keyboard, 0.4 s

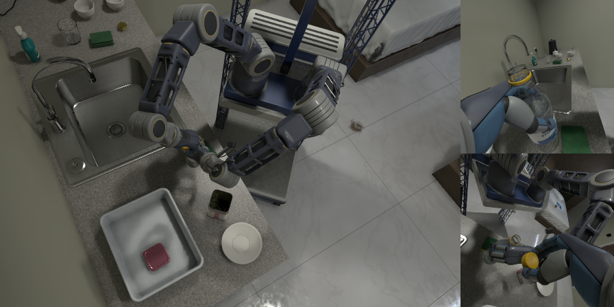R -31 924 470, -6 100 8, 97 4 22, 23, tips 12 19 105, 18 57 105, 3 53 105, -11 49 103. L 7 1067 547, 6 79 61, 93 18 -32, 47, tips 13 -11 105, 17 -69 106, 3 -71 105, -10 -71 102. Camera 1243, 10 89 44, 99 -11 0

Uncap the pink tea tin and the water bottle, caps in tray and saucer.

R> d15 f28 s56 e14 l1 x15 thumb 0 2 -1 index 0 -1 -1 middle 0 -1 0 L> a13 f6 w5 q11 l1 x15
